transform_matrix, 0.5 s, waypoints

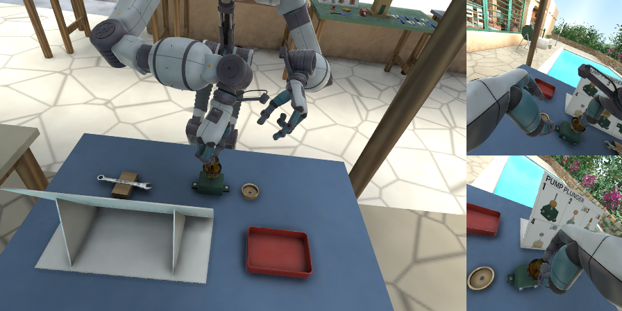R 714 169 138, 0 0 -100, 95 -31 0, 0, tips 24 42 133, 27 70 135, 9 54 90. L 588 313 204, 54 -54 -64, -71 -70 -1, 36, tips 21 -19 153, 21 -97 154, 8 -54 93. Camera 1274 307 716, -71 -10 -69, -23 97 10
right matrix: 0.309 0.951 0.001 0.714 0.951 -0.309 -0.005 0.169 -0.004 0.002 -1.000 0.138; gripper: 0.000; thumb: 0.024 0.042 0.133; index: 0.027 0.070 0.135; middle: 0.009 0.054 0.090
left matrix: 0.446 -0.711 0.543 0.588 -0.462 -0.703 -0.541 0.313 0.766 -0.009 -0.642 0.204; gripper: 0.036; thumb: 0.021 -0.019 0.153; index: 0.021 -0.097 0.154; middle: 0.008 -0.054 0.093

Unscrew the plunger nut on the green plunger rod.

right matrix: -0.533 0.846 0.003 0.715 0.846 0.533 -0.012 0.170 -0.012 -0.004 -1.000 0.139; thumb: 0.025 0.049 0.130; index: 0.029 0.063 0.132; middle: 0.009 0.054 0.087
left matrix: 0.446 -0.711 0.543 0.588 -0.462 -0.703 -0.541 0.313 0.767 -0.009 -0.642 0.204; thumb: 0.022 -0.019 0.153
